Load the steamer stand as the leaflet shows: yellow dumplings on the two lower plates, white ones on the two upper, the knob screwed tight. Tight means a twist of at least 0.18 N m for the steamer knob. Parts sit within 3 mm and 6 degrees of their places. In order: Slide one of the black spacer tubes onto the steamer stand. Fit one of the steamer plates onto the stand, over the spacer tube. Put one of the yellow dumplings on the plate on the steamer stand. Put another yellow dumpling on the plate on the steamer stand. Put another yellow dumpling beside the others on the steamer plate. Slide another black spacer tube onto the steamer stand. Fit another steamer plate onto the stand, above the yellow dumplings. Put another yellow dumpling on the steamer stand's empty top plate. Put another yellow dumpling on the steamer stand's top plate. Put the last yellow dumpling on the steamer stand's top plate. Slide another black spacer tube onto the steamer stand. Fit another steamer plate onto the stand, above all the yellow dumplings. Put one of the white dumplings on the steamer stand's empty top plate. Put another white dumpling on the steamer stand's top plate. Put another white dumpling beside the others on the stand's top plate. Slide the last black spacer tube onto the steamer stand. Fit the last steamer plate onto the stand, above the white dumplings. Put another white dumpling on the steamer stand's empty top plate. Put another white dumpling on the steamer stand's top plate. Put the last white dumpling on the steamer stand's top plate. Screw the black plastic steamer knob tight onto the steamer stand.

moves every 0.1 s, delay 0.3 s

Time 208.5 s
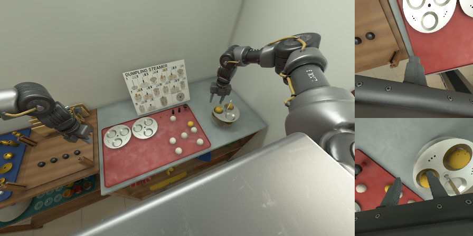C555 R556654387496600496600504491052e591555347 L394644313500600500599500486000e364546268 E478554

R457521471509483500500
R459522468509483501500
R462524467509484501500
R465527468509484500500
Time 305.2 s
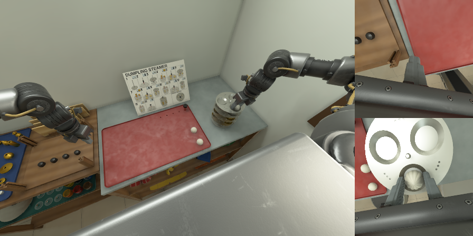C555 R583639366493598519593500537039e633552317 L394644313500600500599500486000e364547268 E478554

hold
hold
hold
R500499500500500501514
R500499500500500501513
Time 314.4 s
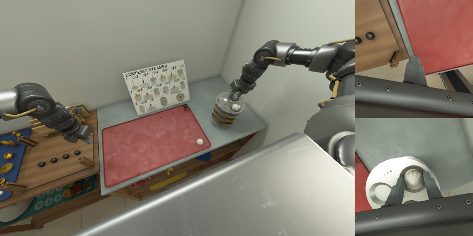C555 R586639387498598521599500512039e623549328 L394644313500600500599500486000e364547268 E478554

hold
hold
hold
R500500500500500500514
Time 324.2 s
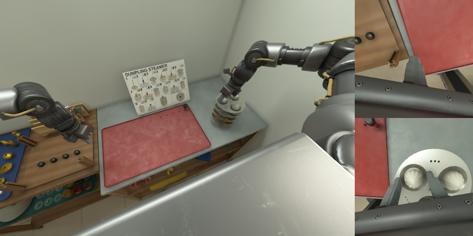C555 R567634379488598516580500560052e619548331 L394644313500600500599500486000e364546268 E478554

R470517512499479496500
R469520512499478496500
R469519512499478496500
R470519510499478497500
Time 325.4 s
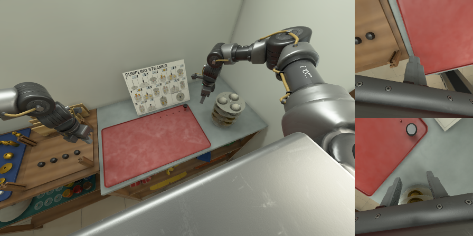C555 R534651391493600504510497599052e581553350 L394644313500600500599500486000e364546268 E478554

R471519512499479497500
R471521512499479496500
R471523512499479496500
R475526509500481497500
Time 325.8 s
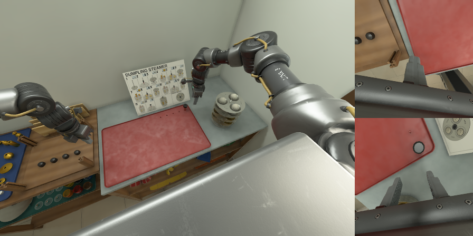C555 R523659395496600501481498598052e562558353 L394644313500600500599500486000e364546268 E478554

R482528507500487498500
R492523504501493499500
R497514502
hold
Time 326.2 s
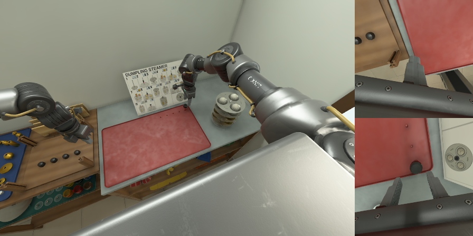C555 R515667399500600499461500592052e542567350 L394644313500600500599500486000e365546268 E478554

hold
hold
R500507499
R500514500
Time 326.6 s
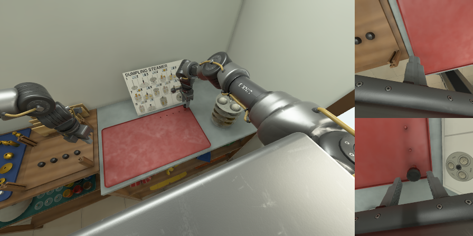C555 R514671399500600500459500591052e539571349 L394644313500600500599500486000e364546268 E478554

R501519499
R500516500
R501510500
hold
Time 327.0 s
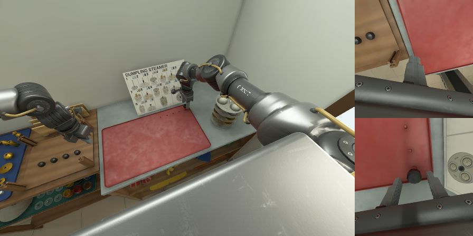C555 R514675399500600500459500591052e537574347 L394644313500600500599500486000e364546268 E478554

hold
hold
R500500500500500500468
hold
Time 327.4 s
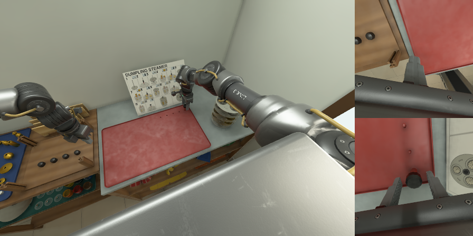C555 R514677399500600500459500591052e535577346 L394644313500600500599500486000e364546268 E478554

hold
hold
hold
hold
R500495500
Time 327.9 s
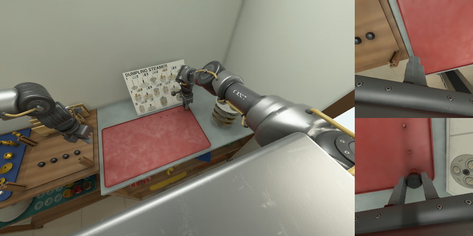C555 R514677399500600500459500591030e535577346 L394644313500600500599500486000e364546268 E478554

R500487500
R501474500
R501462499
R509454497
R519451493
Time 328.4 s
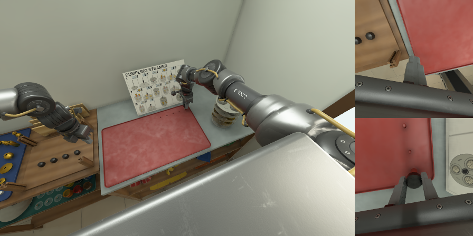C555 R514673399500600500459500591030e538573348 L394644313500600500599500486000e364546268 E478554

R527457490
R527467489
R521481492
R510491496
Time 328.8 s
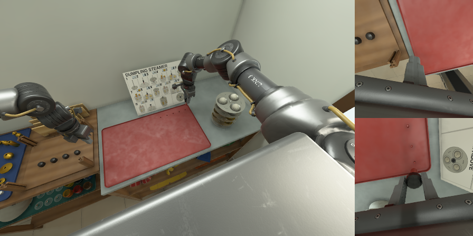C555 R519658398500600501459499591030e553556352 L394644313500600500599500486000e365546268 E478554

hold
R499500500
hold
R502498499
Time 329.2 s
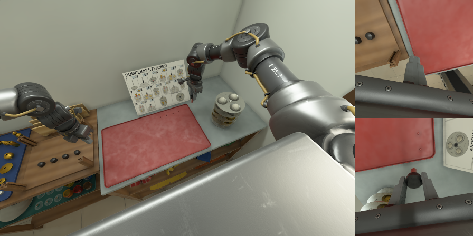C555 R525651395500600500459500591030e560551353 L394644313500600500599500486000e364546268 E478554

R509493497
R518485494
R530475490
R539467486
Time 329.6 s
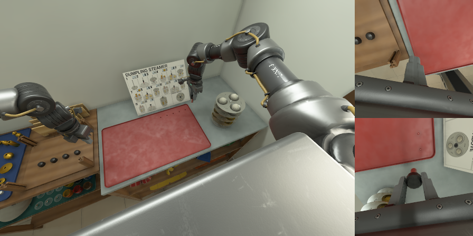C555 R526650395500600500459500591030e561550353 L394644313500600500599500486000e364546268 E478554

R545462484
R546462483
R546463483
R546465483
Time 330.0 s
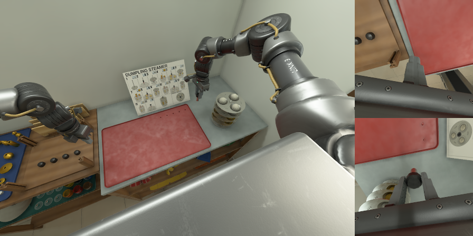C555 R539639390500600501459499591030e577541350 L394644313500600500599500486000e364546268 E478554

R549467483
R550472482
R553483481
R552494482
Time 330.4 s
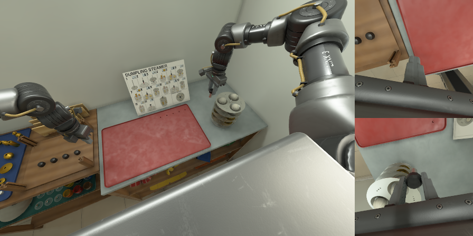C555 R557626384500600501459499591030e597533343 L394644313500600500599500486000e364546268 E478554

R542507486
R527514491
R512513496
hold
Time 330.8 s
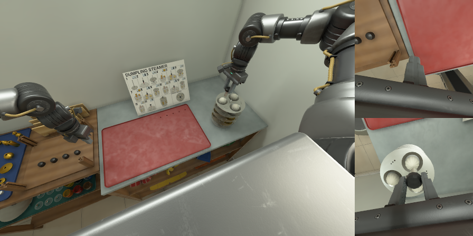C555 R574622378500600500459499591030e613533334 L394644313500600500599500486000e364546268 E478554

hold
hold
hold
R500500499
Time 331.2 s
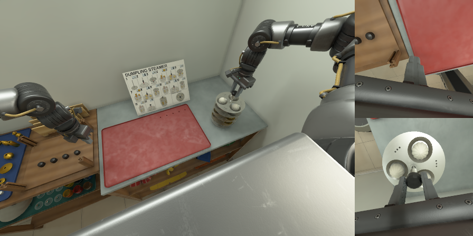C555 R579626377500600500459500591030e615535332 L394644313500600500599500486000e364546268 E478554

R500502499
R499505499
R499508499
R500509500
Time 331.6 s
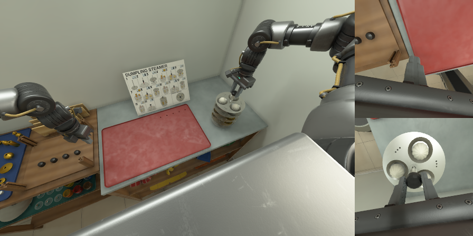C555 R579626376500600500459500591030e615535333 L394644313500600500599500486000e364546268 E478554

R500509500
R500506500
hold
R500501499
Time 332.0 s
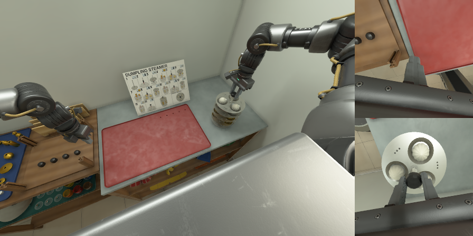C555 R579629376500600500459500591030e615536333 L394644313500600500599500486000e364546268 E478554

hold
hold
R500501499500522500500
R500501499500544500500e499502501
R500501499500559500500
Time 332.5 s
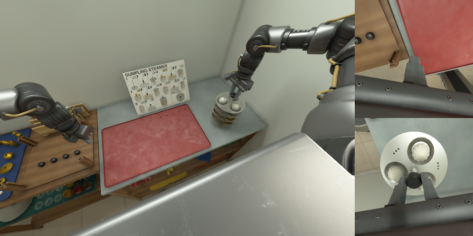C555 R579629377500600500459500591030e614536333 L394644313500600500599500486000e364546268 E478554

R500501499500561500500
R500501499499561500500
R500501499499561500500
R500501499500561500500e501504500
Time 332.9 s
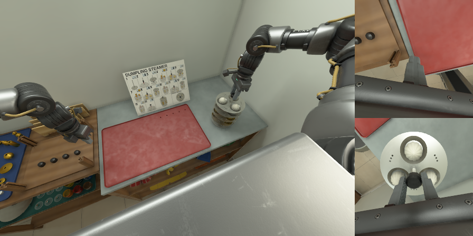C555 R579629377500600500512500599030e615538333 L394644313500600500599500486000e364546268 E478554

R500501499500561500500
R500501499499561500500
R500501498499561500500
R499501498500561500500
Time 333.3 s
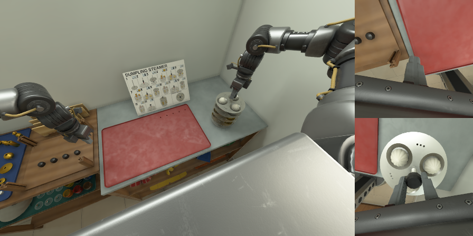C555 R579630377500600501585499553030e615540333 L394644313500600500599500486000e364546268 E478554

R499501498500561500500e502504499
R499501499499561501500
R499501499499561501500e498497501
R499501498500561500500
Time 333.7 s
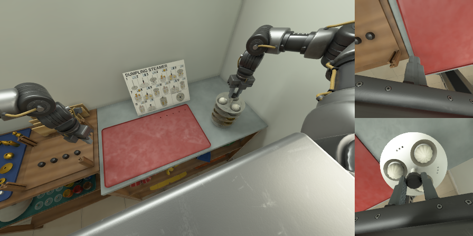C555 R579630377500600501597500477030e616542333 L394644313500600500599500486000e364546268 E478554

R499501498500561500500
R499501499500561501500e500503500
R499501499500561501500
R499501499500561500500e498497501
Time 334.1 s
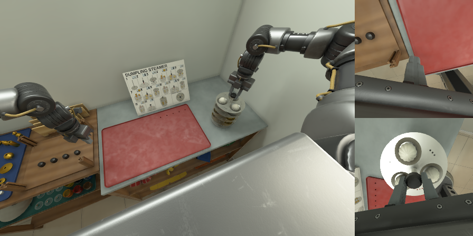C555 R579630377501600500552500415030e616542333 L394644313500600500599500486000e364547268 E478554

R499501499500561500500
R499501499500561500500
R499501499500561500500e502503499
R499501499500561500500e498497501
